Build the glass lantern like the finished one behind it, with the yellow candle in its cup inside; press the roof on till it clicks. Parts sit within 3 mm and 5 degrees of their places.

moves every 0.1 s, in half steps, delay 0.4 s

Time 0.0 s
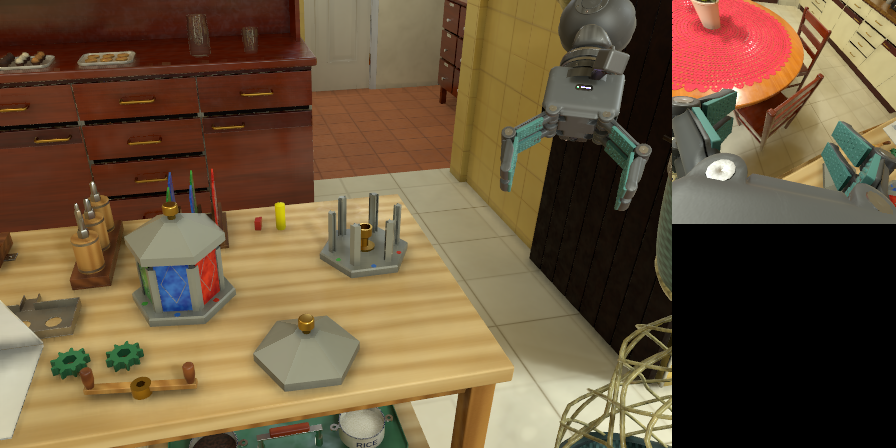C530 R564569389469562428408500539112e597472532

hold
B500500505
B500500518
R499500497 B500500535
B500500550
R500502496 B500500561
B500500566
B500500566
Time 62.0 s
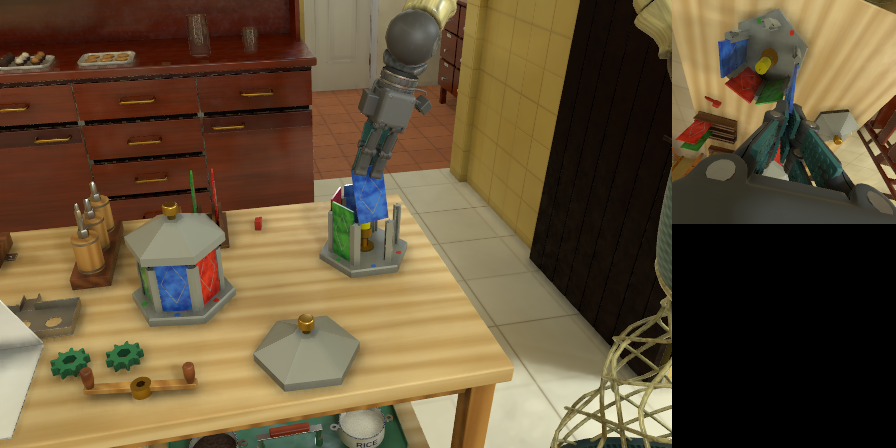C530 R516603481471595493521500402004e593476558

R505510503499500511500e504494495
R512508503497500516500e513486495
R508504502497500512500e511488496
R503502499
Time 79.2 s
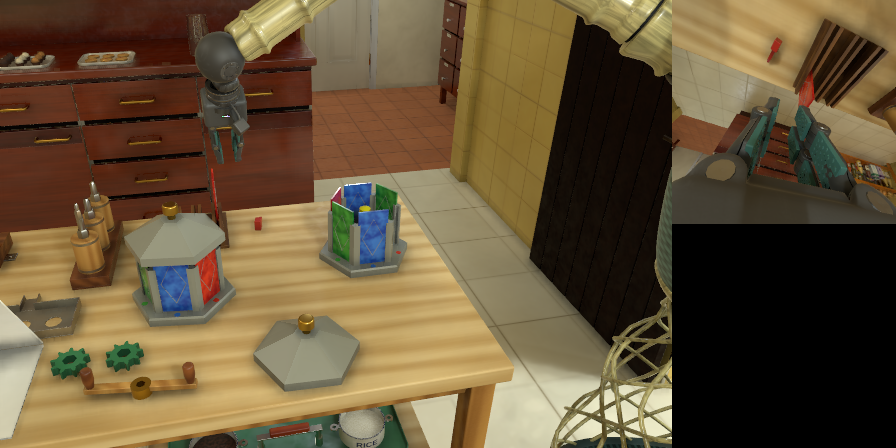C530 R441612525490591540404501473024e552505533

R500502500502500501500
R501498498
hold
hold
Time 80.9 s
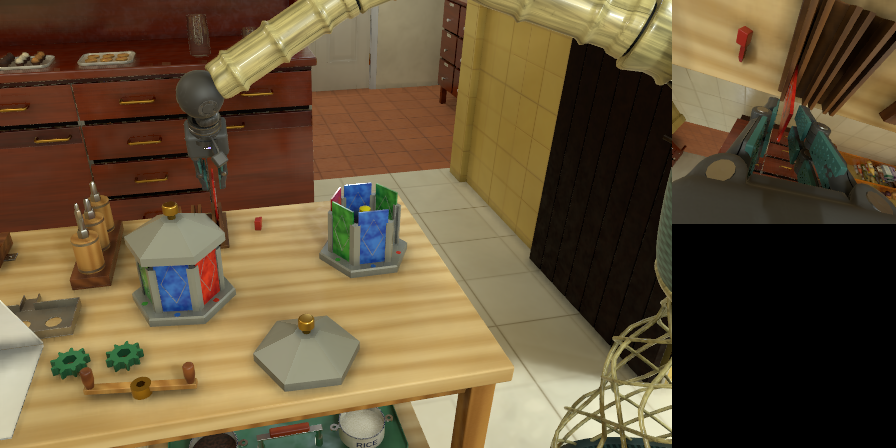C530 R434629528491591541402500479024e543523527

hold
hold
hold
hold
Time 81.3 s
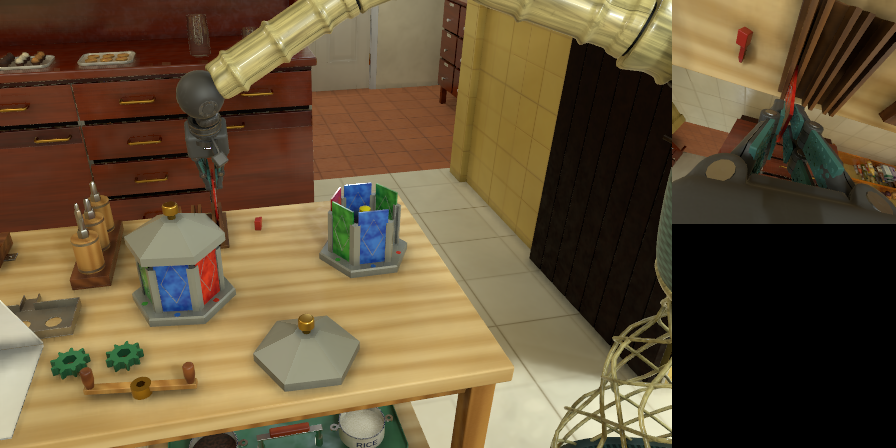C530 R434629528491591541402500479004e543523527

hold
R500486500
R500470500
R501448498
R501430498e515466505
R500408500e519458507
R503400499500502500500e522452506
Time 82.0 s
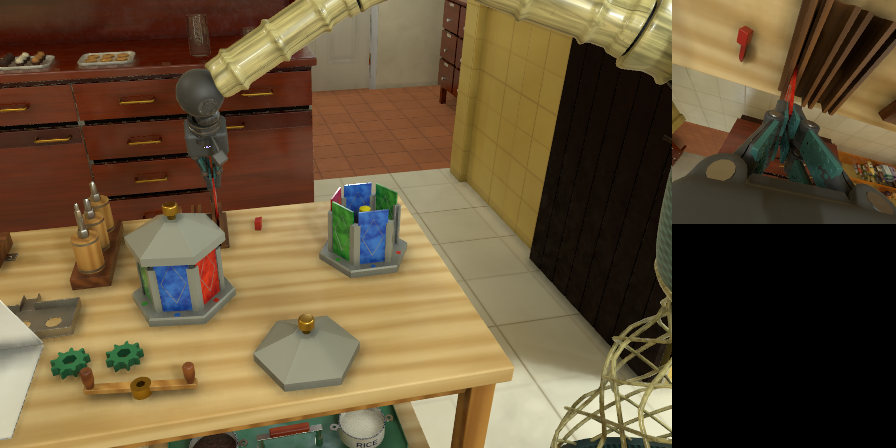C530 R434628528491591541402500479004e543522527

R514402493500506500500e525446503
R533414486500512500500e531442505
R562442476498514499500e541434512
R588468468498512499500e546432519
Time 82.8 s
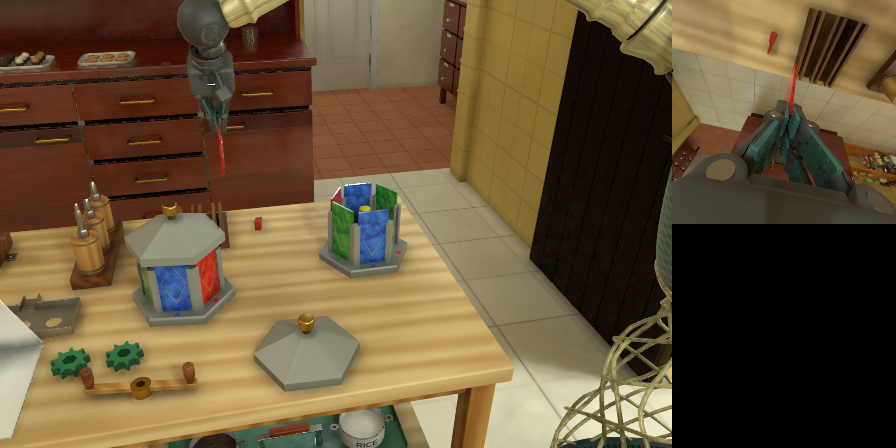C530 R443596524494591540401499486003e553502529

R599492462496514498500e543452511
R599492462496514498500e542456509
R599492462498516499500e541458506
R600492460499516497500e542460504
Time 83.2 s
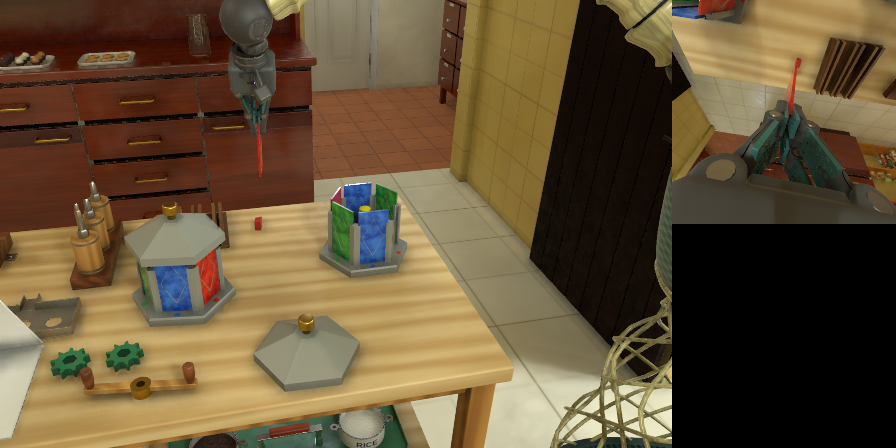C530 R465593516497592540400498496003e564488533

R602492461497514497500e542460504
R599492462496514498500e542462504
R599492462496516498500e543464502
R599494462498516499500e541466501
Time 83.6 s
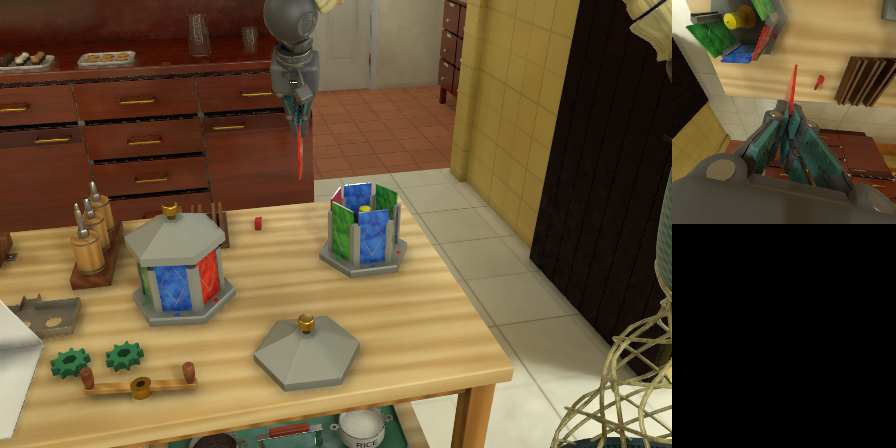C530 R486592508501592539400498507003e574477535

R599494462498514499500e540466499
R597498461498512499500e538470498
R586508467496514498500e526478497
R567518474496514498500e513488495
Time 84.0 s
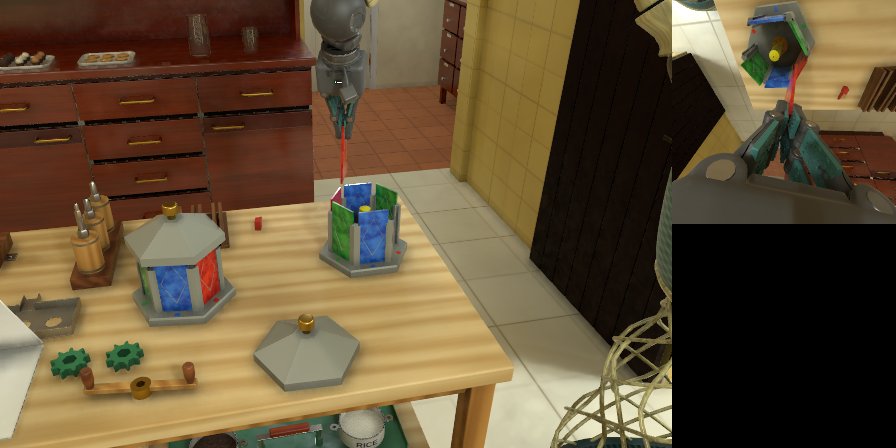C530 R508590500505593536401499517003e583469536

R538526485498510499500e498500495
R514526493499506497500
R503514499
R501504498
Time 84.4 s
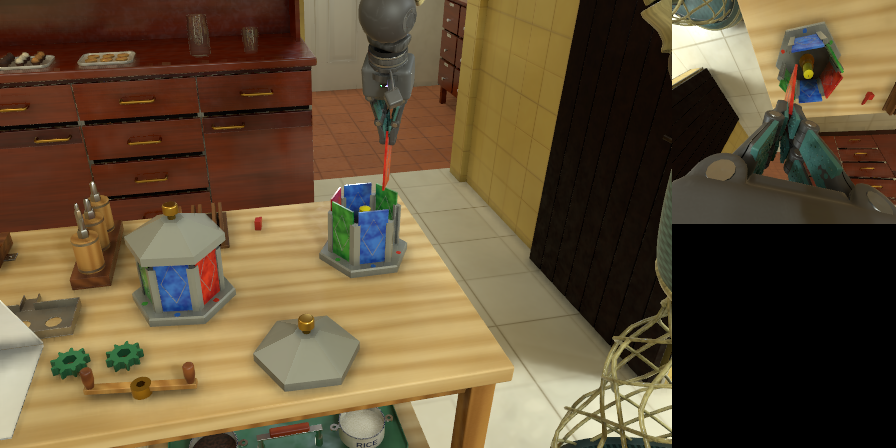C530 R525590494508593535403499525003e591462535

R501500498
hold
hold
hold
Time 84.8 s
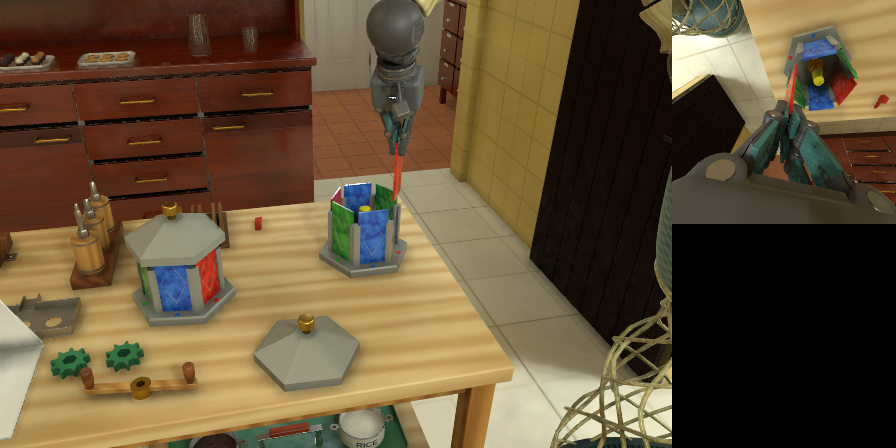C530 R530595492511594533405500530003e590463534

hold
R500504504497500503500
R500514509492500503500
R500526513489500504500
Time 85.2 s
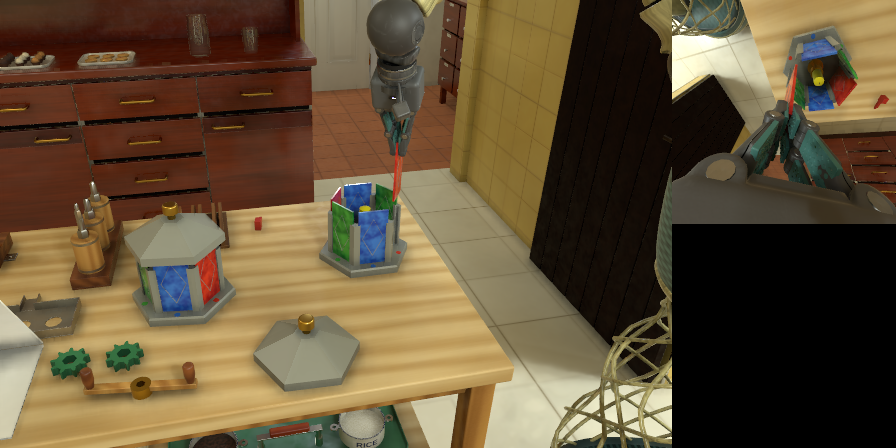C530 R530595492511594533405500530003e590463534

R500536513492500503500e493520530
R501532507
R500524500
R499516497
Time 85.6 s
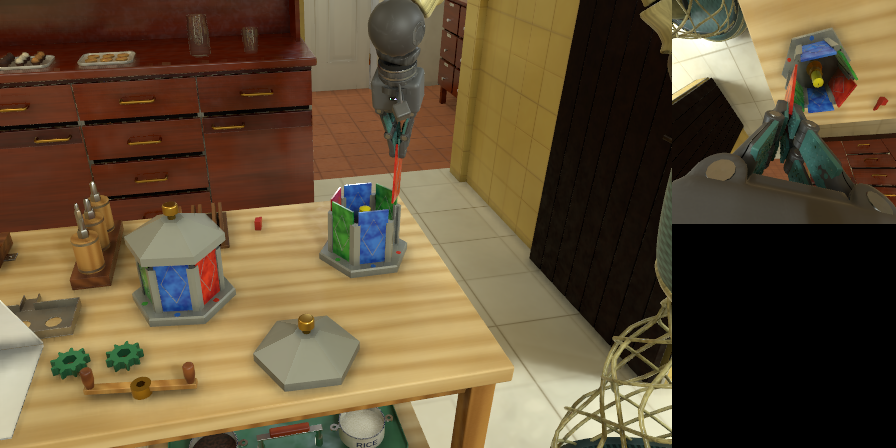C530 R530597493510595530405500530003e591463536

R501512498
R501510503
R502508505
R501508503499500502500
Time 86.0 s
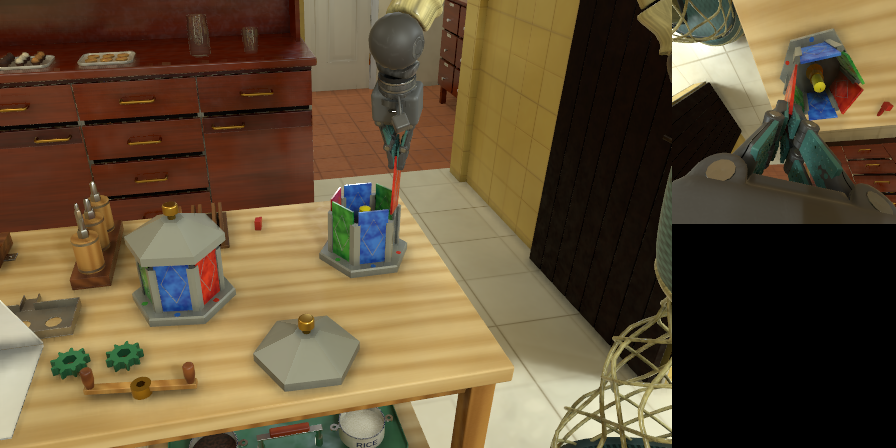C530 R530603494509596527405500530003e588467540

R502508501502500501500
R499510493508500497500
R495510487515500496500e468500450
R497506488512500497500
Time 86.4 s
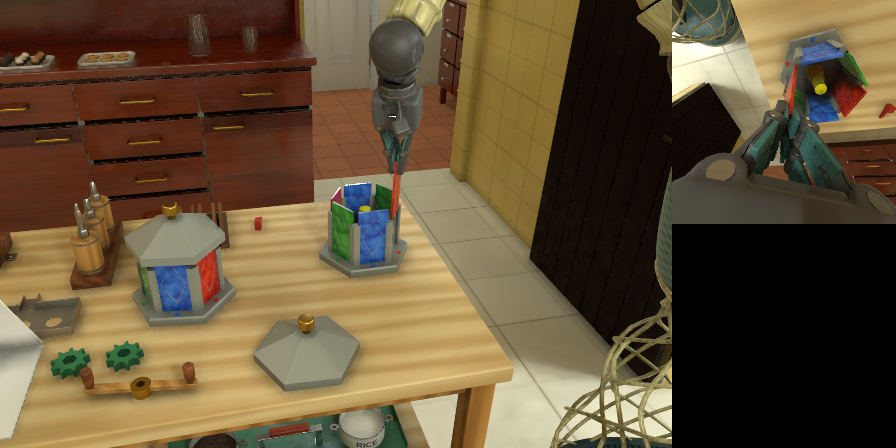C530 R530606495508596527405500530003e587467539

R498502495505500498500
hold
hold
R500504496504500500500
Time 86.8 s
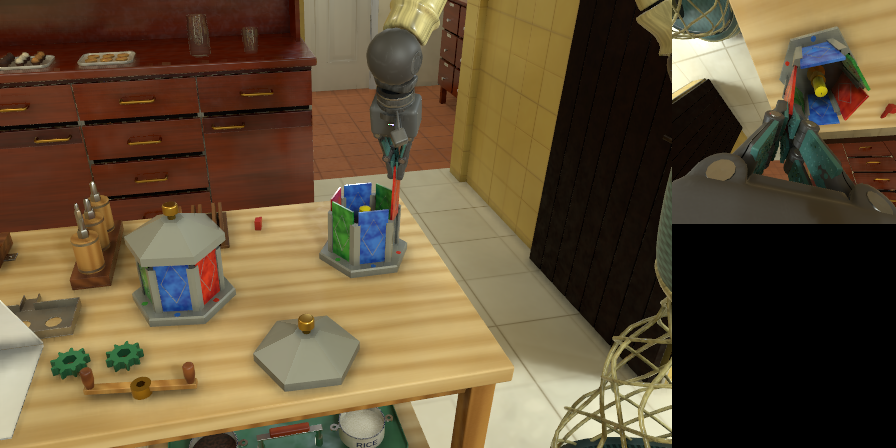C530 R530608493510594533405500530003e584468534

R498514490508502497500
R496528489511502496500e467502438
R495542491508500497500e464498415
R498554495505500498500e466498403
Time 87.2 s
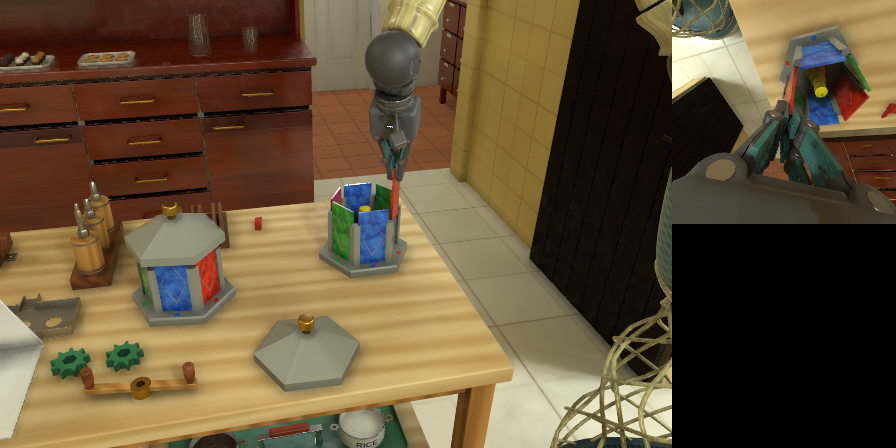C530 R530608493511594533405500530003e582468533

R500558496502500501500e470500402
R501548498e479502413
R500534500e486500430
R500522500e490502449
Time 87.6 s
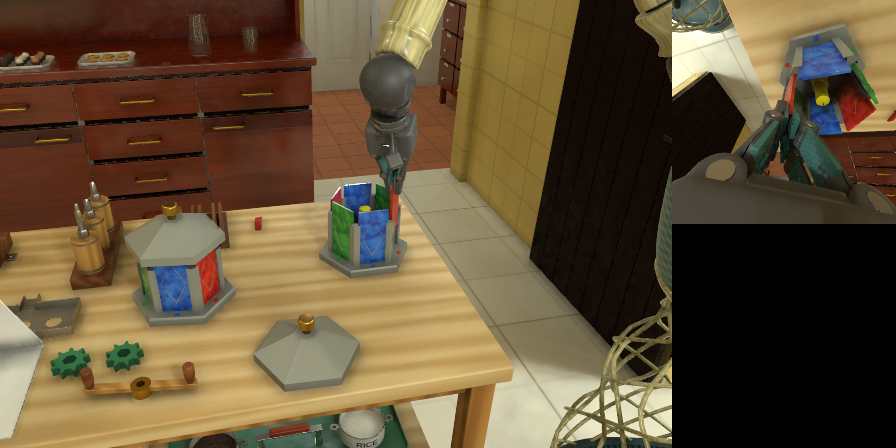C530 R529614491513591539405501531003e576468520

R500516500e493502464
R500510500e496502480
Re499500493
hold
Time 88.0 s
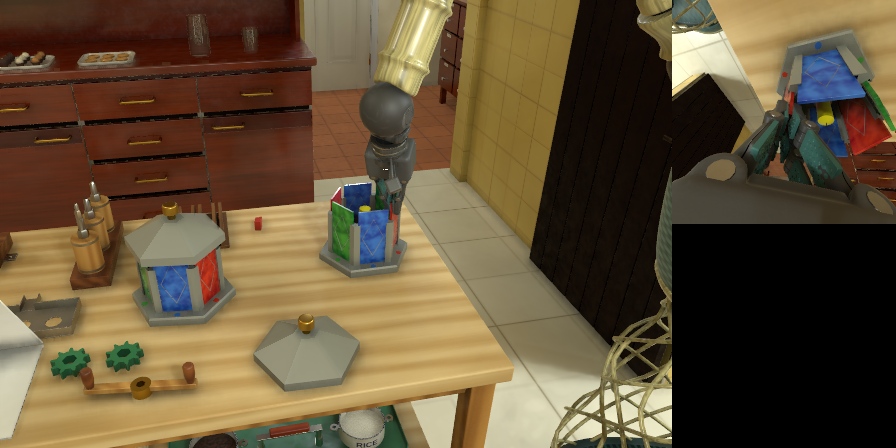C530 R529625491513591539405500531003e571469502

hold
R500498500500500500518
hold
hold
R501500498
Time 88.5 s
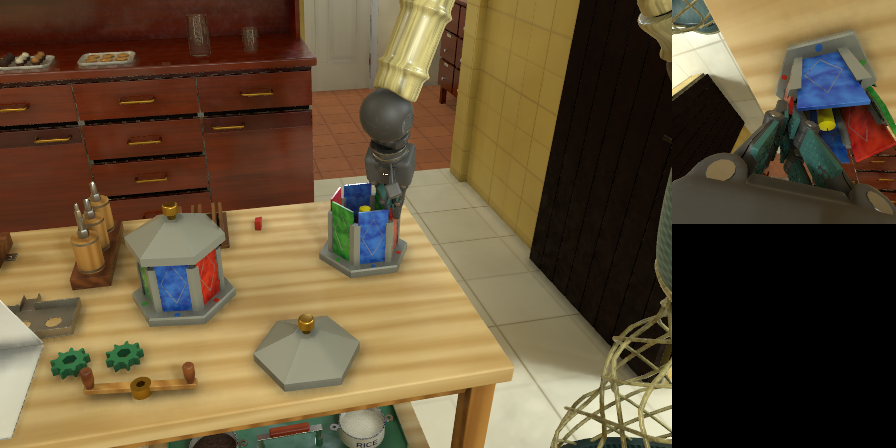C530 R529627491513591539405500531003e570469497

hold
hold
R500500500
hold
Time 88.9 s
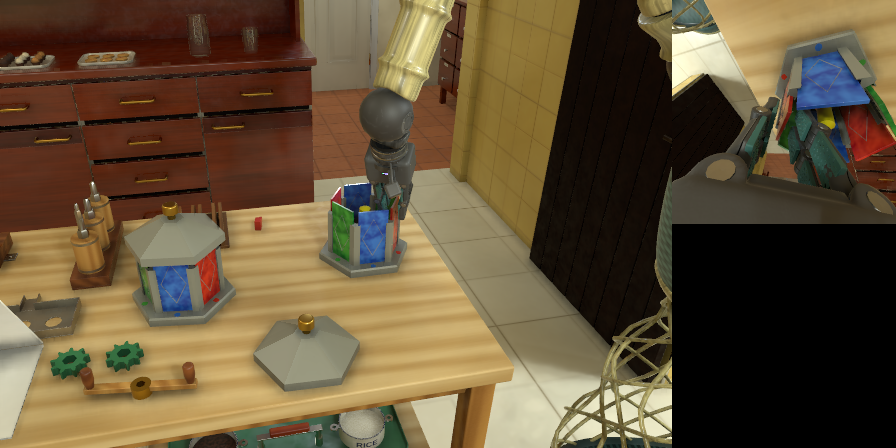C530 R529627491513591539405500531024e570469497

hold
R500486500e510488483
R500472500500498500500e523476469
R500452496500488500500
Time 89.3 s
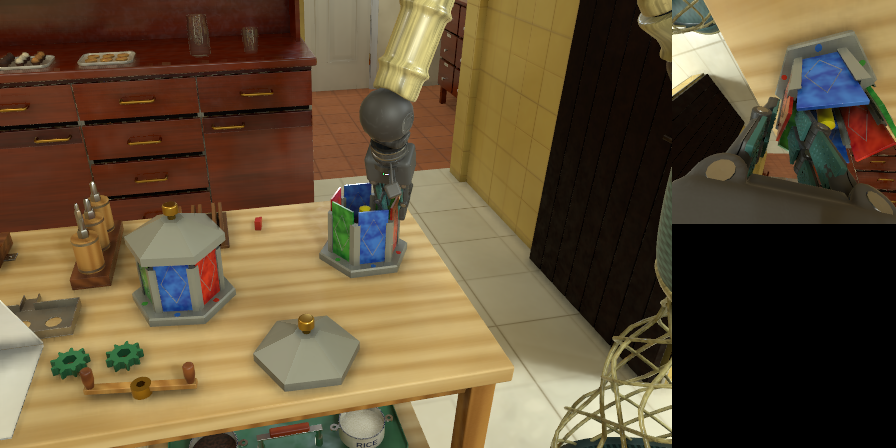C530 R529627491513591539405500531024e570469497

R497440492500474500504
R487444481500460500500e542464504
R478456466498450499504e530474501
R467474447499446497500e515488491
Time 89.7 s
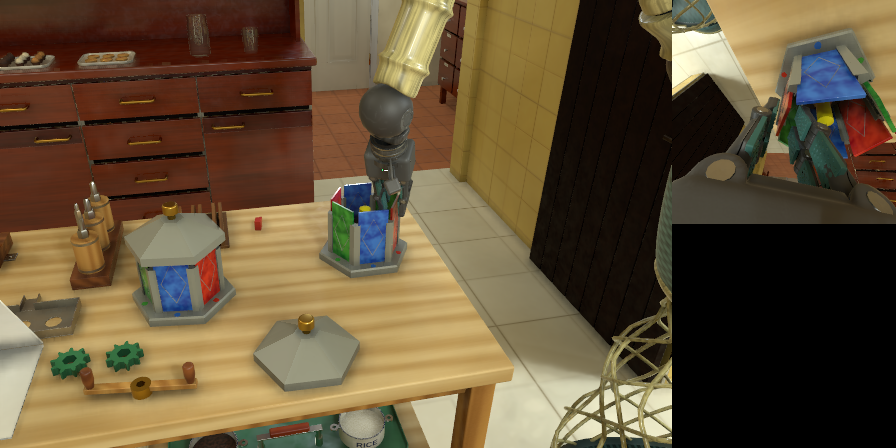C530 R529624491513591539405500531024e572466493

R459486432500444500503e500500480
R453502421500444500500e488510474
R451508416500444500500e480516471
R449512415498446499500e478518472
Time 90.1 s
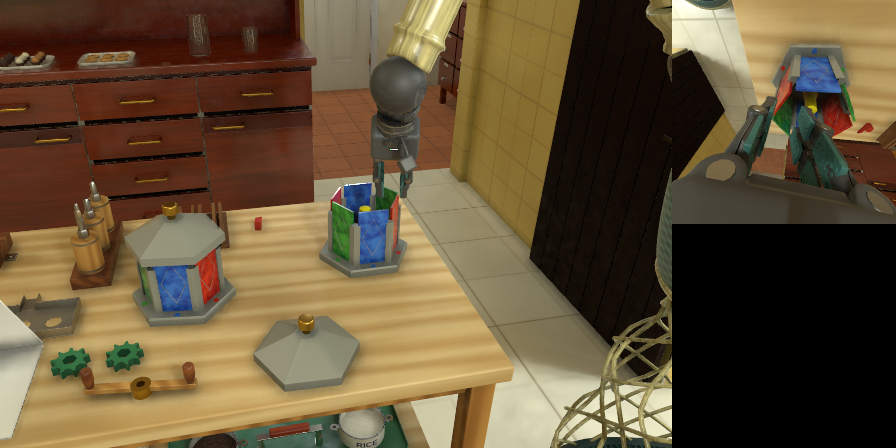C530 R526613487502591541400500503030e581459493

R450512417498446499505e477518478
R452514418497444501500e475520482
R452512418497444501500e476522489
R453512421498444499500e474524495
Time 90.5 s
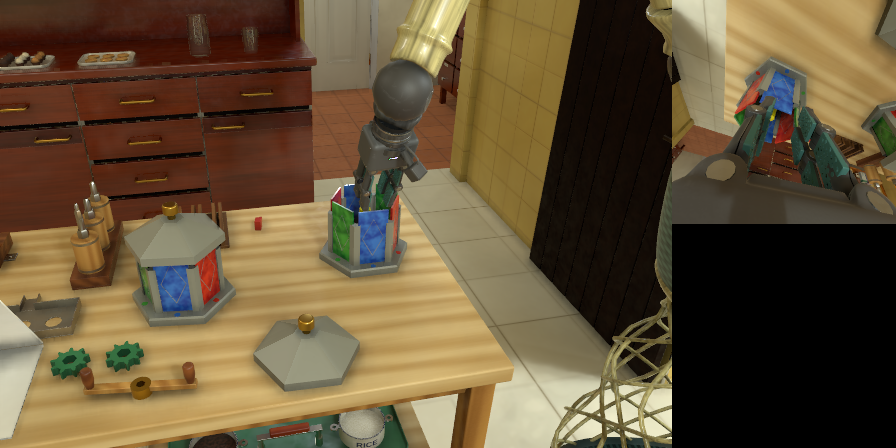C530 R517612471485591538407501462033e579460488

R455512422498444499504e472526498
R456514424498444499500e471528502
R454512424498444499500e468532507
R454516419498446499500e463540509
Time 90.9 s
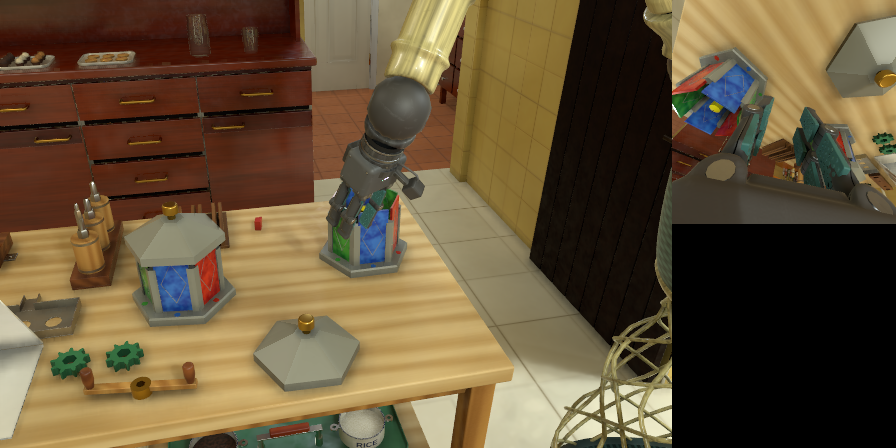C530 R506615453472592528430501428038e574465484

R452520418497446501504e458546509
R458528428497446501500e458550514
R468532446498446499500e460550524
R480534467498450499500e467544529
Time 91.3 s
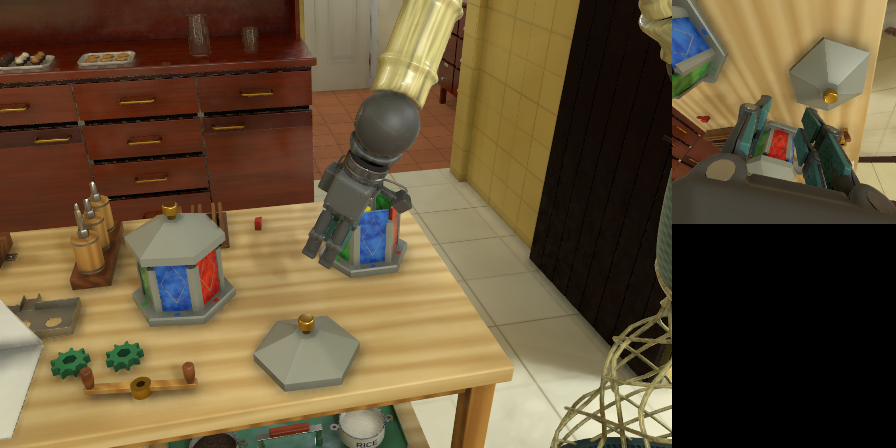C530 R498617439464592516461501408042e567471484

R490534484498460499500e473536529
R496532494497476501500e480528515
R501528498499492502503e487516499
R503516499e494508495
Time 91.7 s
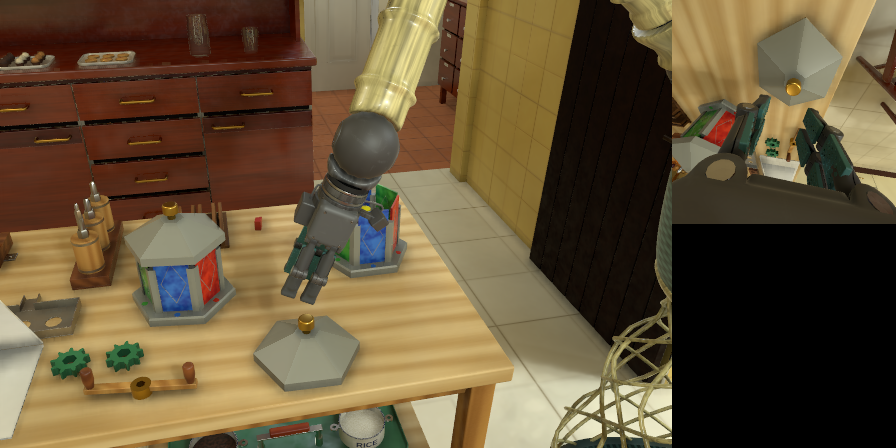C530 R488622421461592499505501400046e558482487

Re499502497
hold
hold
hold
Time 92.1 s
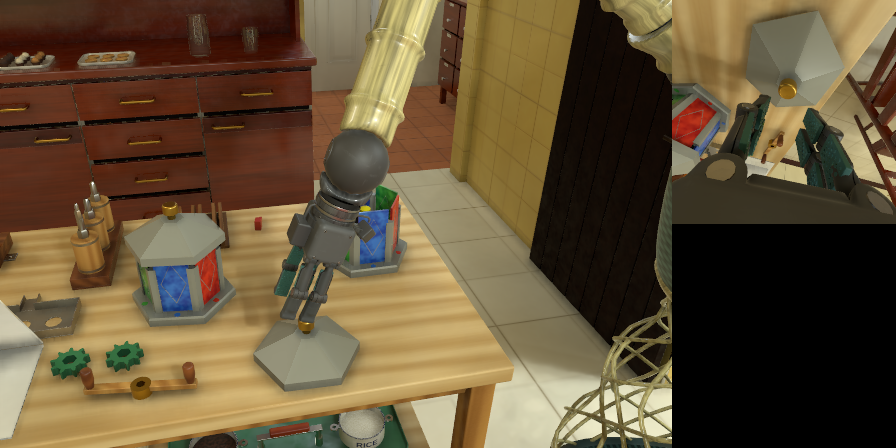C530 R486629419462592491524500403049e554488491

hold
R500510504
R501520512
R502534510
R502542505
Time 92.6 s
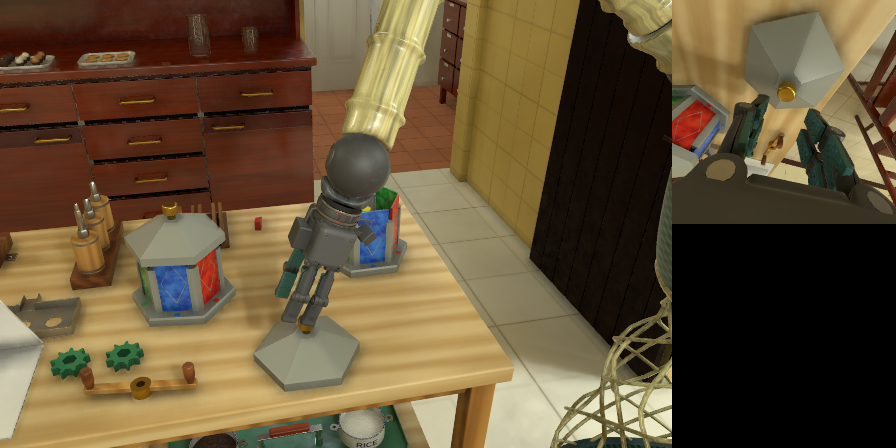C530 R486630419462592491524500403049e553488490

R502536501
R500522500
R500508500
hold
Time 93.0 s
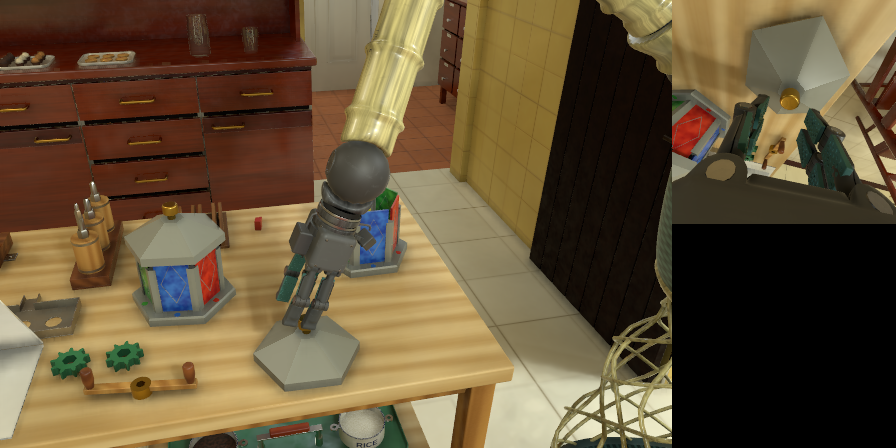C530 R486634421462592491524500403049e552489489

hold
R500500500500500500463
R500500500
hold
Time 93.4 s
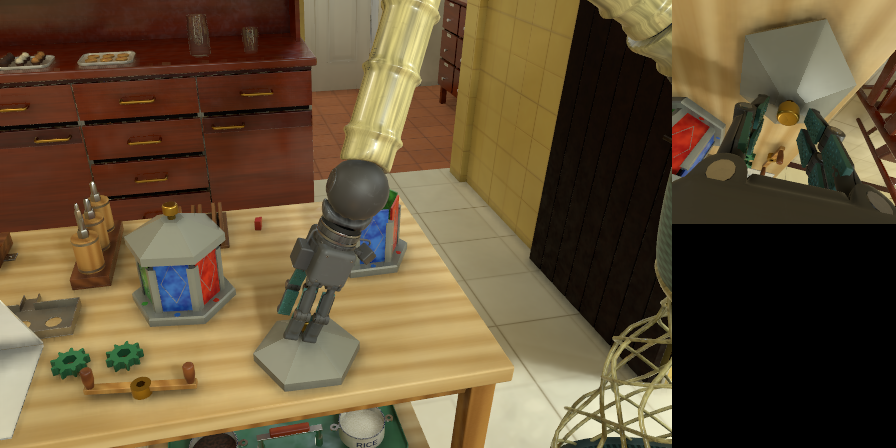C530 R487639421462592491524500403049e551492486

hold
hold
hold
R501486498
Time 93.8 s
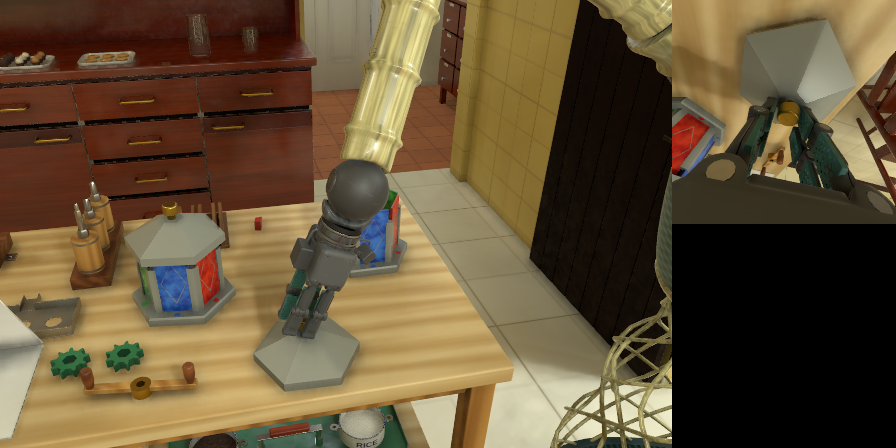C530 R486639421462592491524500403025e551492486

R500468500
R503440503e520470533
R506418511
R509404528500498500500
R516406542e545452580
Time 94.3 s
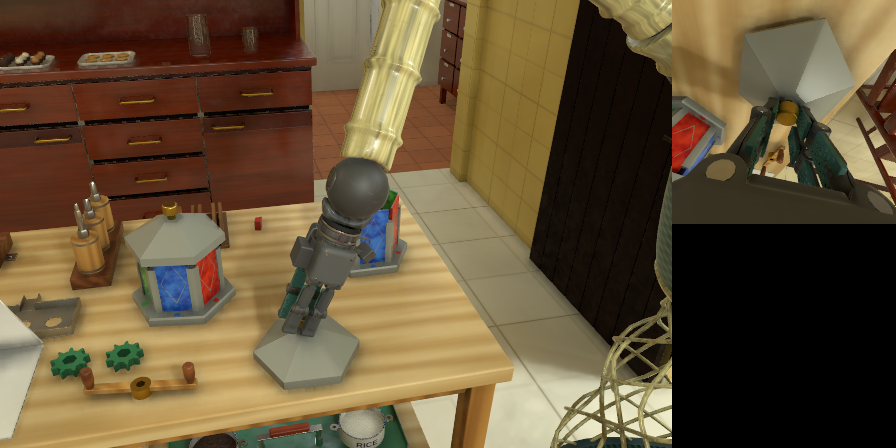C530 R486638421462592491524500403025e551492487

R522418563
R527432579
R530444589499498497500e552466597
R532450592e552476601
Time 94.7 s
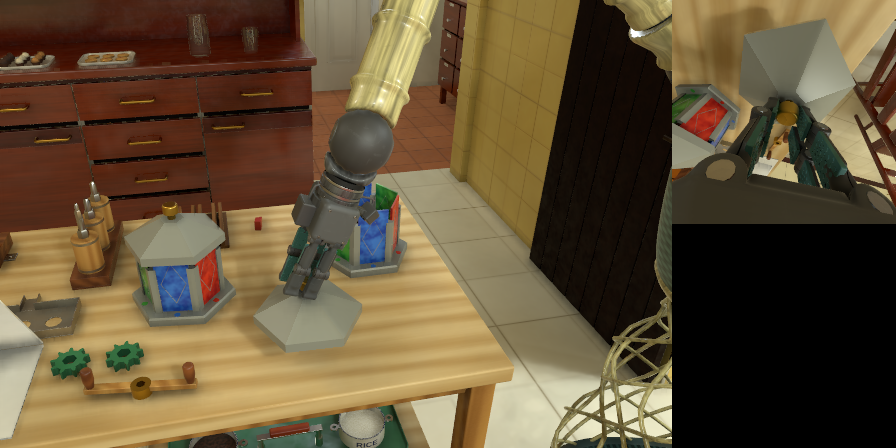C530 R488620425462592490525500403025e557483495

R531454596e558480599
R533456595e563484597
R534454593e567488599
R533454595502498501500e571492599
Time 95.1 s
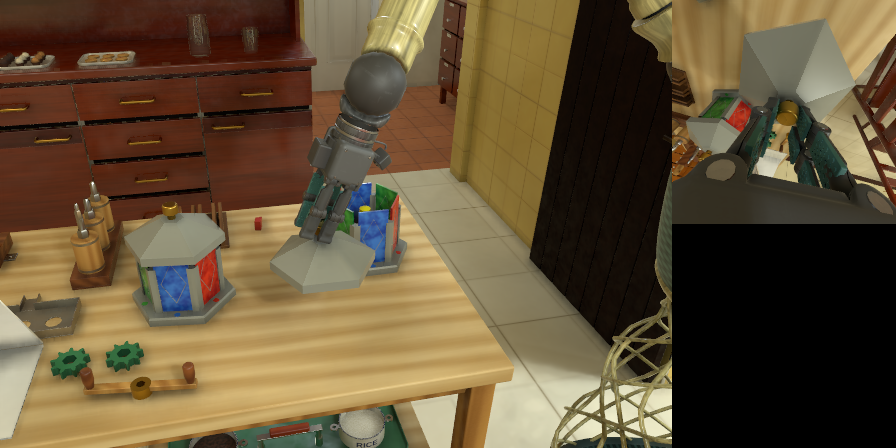C530 R494607441462592490526500403025e568474514

R533454595e575498601
R533456595e577506600
R533458595501500498500
R533468595
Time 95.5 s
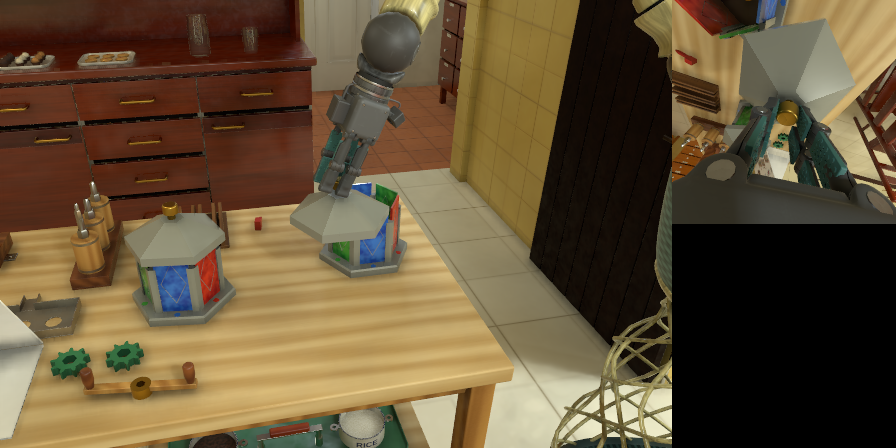C530 R501597461462592489527500404025e582470536

R532502588501498498500e561526579
R527538576e535534562
R515560549500498500500e502528529
R505564518e479516503
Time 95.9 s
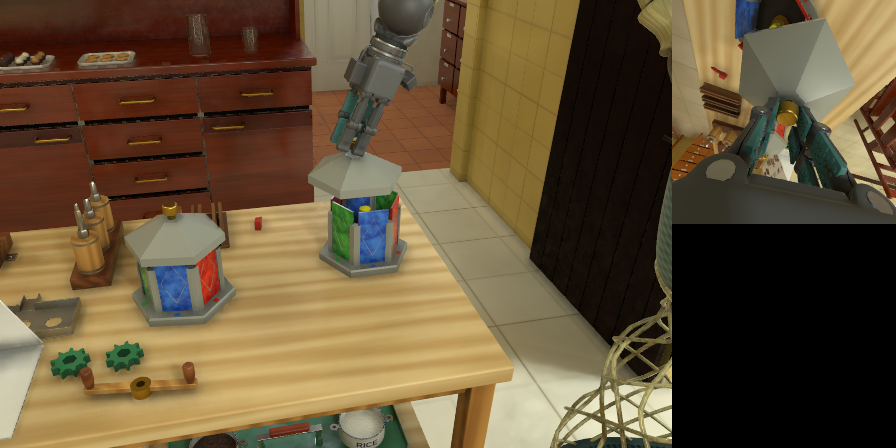C530 R508588482462592489528500404025e599471557

R502550501e474510490
R503530497e482506492
R504510500
R502502501
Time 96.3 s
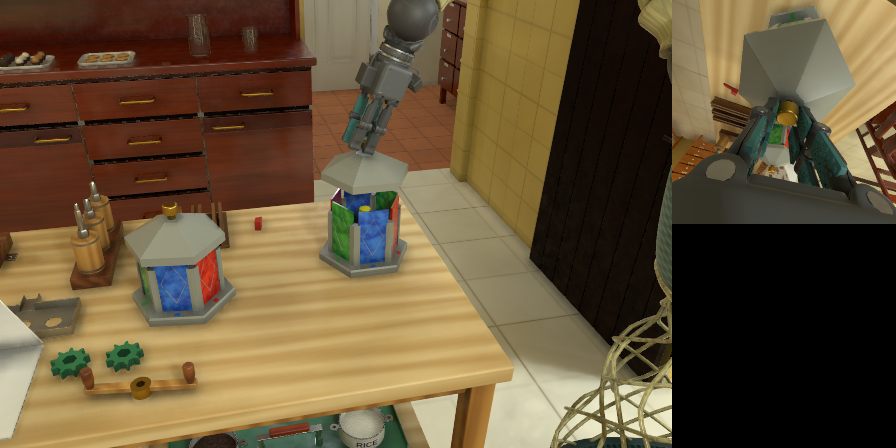C530 R512597495462592488529499404025e607476570

R500498500
hold
hold
hold
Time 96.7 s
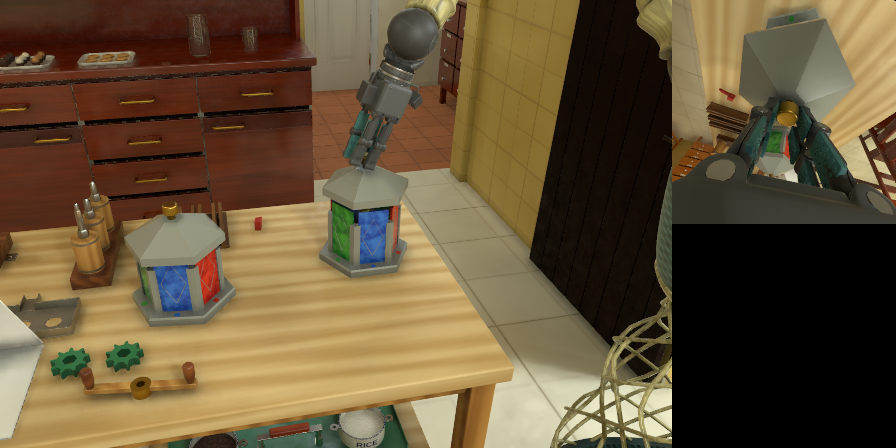C530 R513603495462592488529500404025e603478569

hold
R501510498
R501522498
R500526500
R500522500
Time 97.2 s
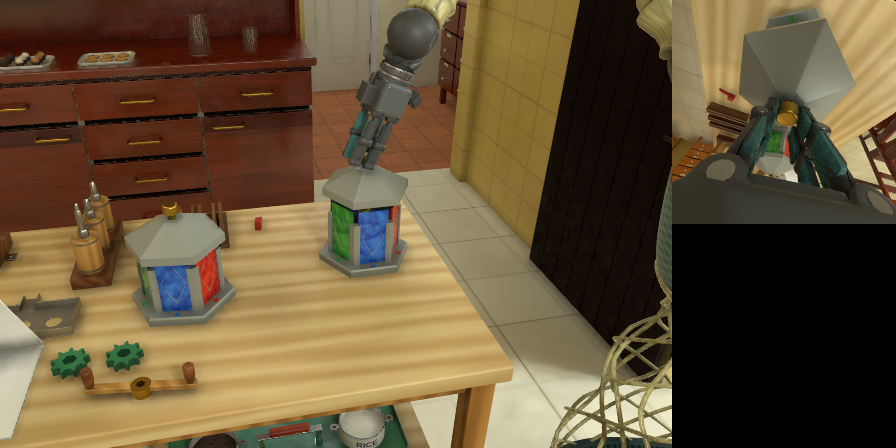C530 R513603495462592488529500404025e603478569

R501518498
R501516498
R501516498
R500526500
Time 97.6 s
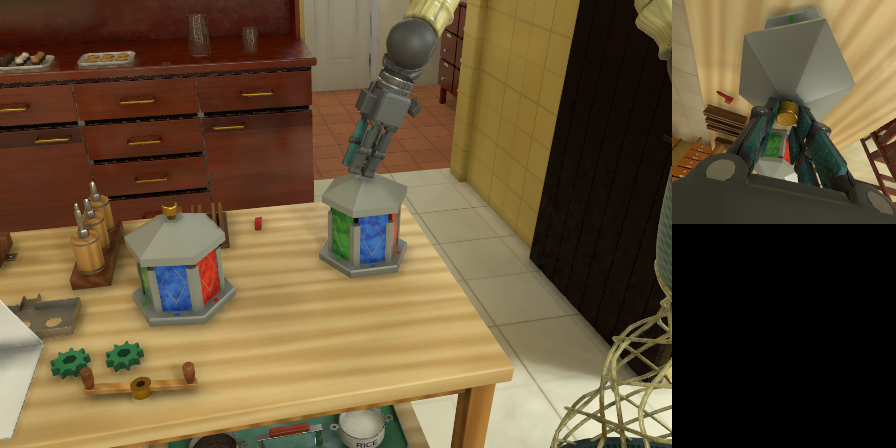C530 R512608495462592488529500404025e600479567

R500534500e480516500
R500542500
hold
hold
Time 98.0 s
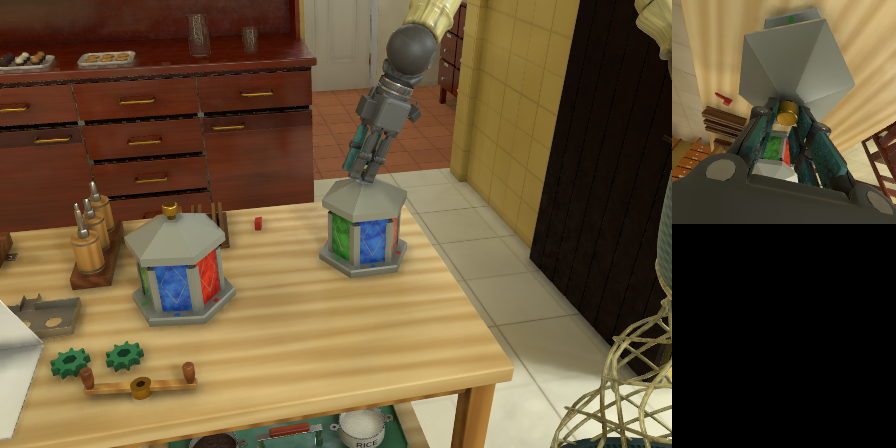C530 R512609495462592488529500404025e598479566

hold
R500526500
R500516500
R501504498
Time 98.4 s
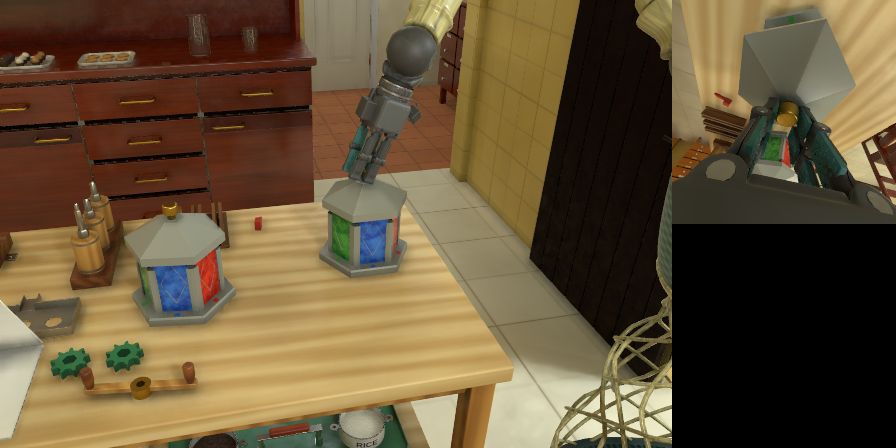C530 R512610495462592488530500404025e597479567

R501494498
R501492498
R501492498500500500500
hold
hold
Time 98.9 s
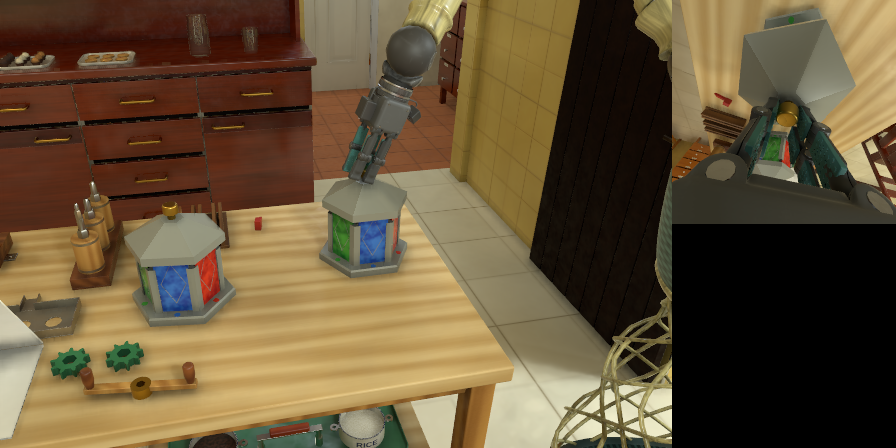C530 R512610495462592488530500404025e598479567

R501494498500500500524
hold
hold
hold
R500496500
